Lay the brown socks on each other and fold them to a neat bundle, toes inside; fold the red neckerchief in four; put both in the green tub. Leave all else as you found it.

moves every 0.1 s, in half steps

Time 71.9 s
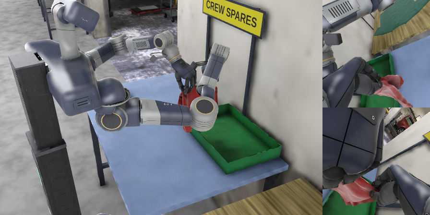C531 R550661566515598509475495597000t517532624i523546624m504547626r488547622l472549609e529639469 L521660549509600505428503569000t517464625i521449626m504451627r487452622l472451609e444628617

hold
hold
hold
R511500481500502498500 L509498484498500498500
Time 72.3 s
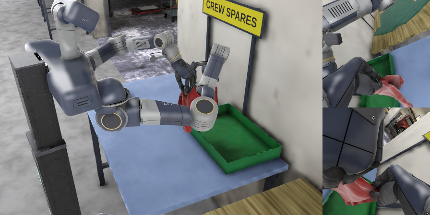C531 R550661566515598509475495597000t517532624i523546624m504547626r488547622l472549609e529639469 L521660549509600505428503569000t517464625i521449626m504451627r487452622l472451609e444628617

R528500463502504498500 L525498467494502496500
R544498444504508498500 L540500450492504494500
R553500432504510496500e496508452 L549500440492504492500e544510460
R559500425504510496500e494504450 L553498434490504490500e542508456
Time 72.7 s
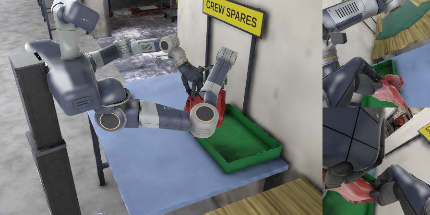C531 R559662555518598510480494598000t517532624i523546624m504547626r488547622l472549609e529641460 L530660539512599499430509571000t517464625i521449626m504451627r487452622l472451609e451631610

R557498425502508496500 L553498434490504490500
R557498427502508496500 L551498436490504490500
R557498427504510496500 L551498436489504488500
R557500427504510494500e490504462 L553498436488504491500e540514446
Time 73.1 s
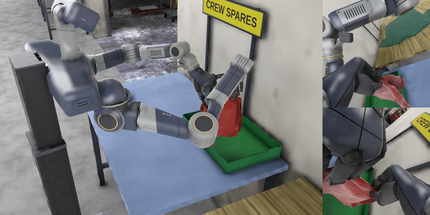C531 R572662538521597511487492599000t517532624i523546624m504547626r488547622l472549609e527643450 L543660524519598491433520572000t517464625i521449626m504451627r487452622l472451609e461634599

R559500429502510494500 L553500436488504491500e535514442
R563502437502508494500 L558502443490502490500e533516438
R568506449504506494500 L564506455489502488500e533518434
R573512471504504492500 L571510473491500488500
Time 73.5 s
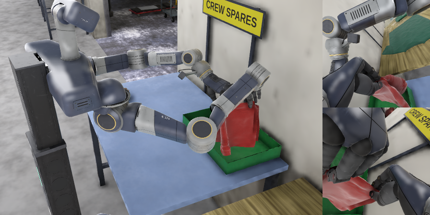C531 R587663524526596512492489599000t517532624i523546624m504547626r488547622l472549609e526643445 L557661511525595482437530571000t516464625i521449626m504451627r487452622l472451609e468637586

R574516489504504490500 L574516491492498490500
R566526499502502490500 L566526501494498490500
R554534502502500490500 L554536504496498492500
R530546503 L532546503498500498500
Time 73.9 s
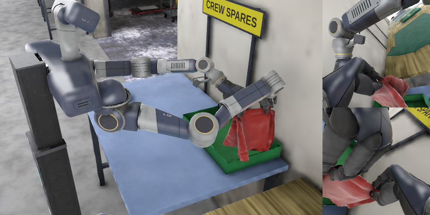C531 R602667523531594514493488599000t517532624i523546624m504547626r488547622l472549609e528644453 L571665510530593478438536569000t516464625i521449626m504451627r487452622l472451609e472641572

R510554500 L510554500
R500550498e496522502 L498552498500500502500
R496540500e496518502 L496542500500500502500
R496522500500500498500e498510502 L494522500
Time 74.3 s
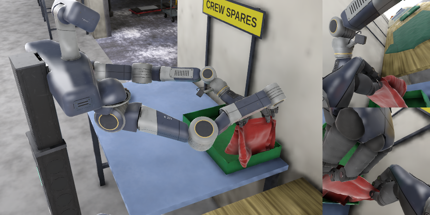C531 R605680522533593514493488599000t517532624i523546624m504547626r488547622l472549609e527649454 L575678510529593477438536570000t516464625i521449626m504451627r487452622l472451609e473646567

L494504502500500500500
R496498500
hold
hold
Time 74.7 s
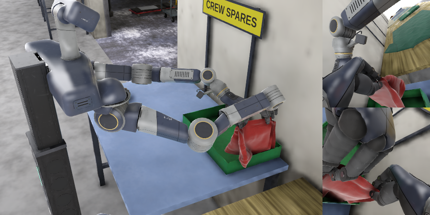C531 R605681522533593514493488599000t517532624i523546624m504547626r488547622l472549609e527649453 L574679510528593477438536570000t516464625i521449626m504451627r487452622l472451609e473646567

L496498500
hold
hold
hold
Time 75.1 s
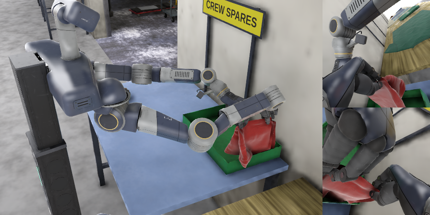C531 R605681522533593514493488599000t517532624i523546624m504547626r488547622l472549609e527649453 L575679510528593477438536570000t516464625i521449626m504451627r487452622l472451609e473646567

hold
hold
hold
hold
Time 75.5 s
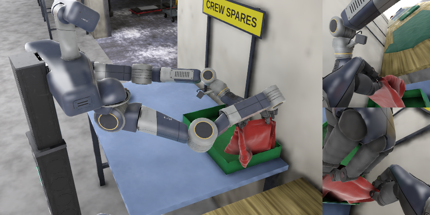C531 R605681522533593514493488599000t517532624i523546624m504547626r488547622l472549609e527649453 L575679510528593477438536570000t516464625i521449626m504451627r487452622l472451609e473646567

R494510504 L492516504
R492524510 L490536510
R487528523 L485542525
R484526537 L480534537
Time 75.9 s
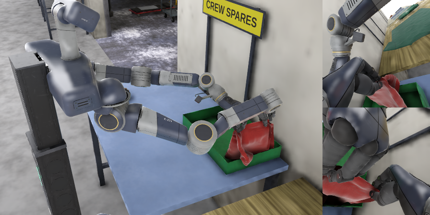C531 R603686526533593514493488599000t517532624i523546624m504547626r488547622l472549609e526652454 L573686513528593478438536570000t516464625i521449626m504451627r487452622l472451609e471651570

R476522551 L474524551
R471516559 L471514561e483516557
R469518563 L467514566500500502500
R471524563 L469518563502500504500
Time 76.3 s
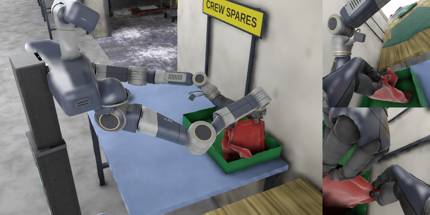C531 R598691539533593514493488599000t517532624i523546624m504547626r488547622l472549609e526656458 L567691527528593478438535570000t516464625i521449626m504451627r487452622l472451609e466655583

R471530563e499510530 L471526563504502508500
R471536561 L471530563504502508500
R471538561 L471536561504502508500
R471542561 L471540559504502506500
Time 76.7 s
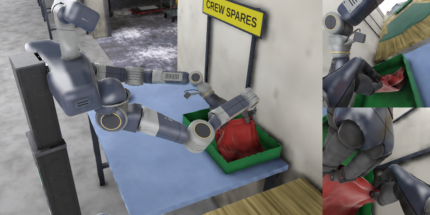C531 R592699553533593514493488599000t517532624i523546624m504547626r488547622l472549609e526659465 L561698541522596481437529572000t516464625i521449626m504451627r487452622l472451609e461659591

R473546557 L473544557502500504500
R474550553 L474550553e477522521
R476554551 L474552551500500502500
R476554549 L476554551
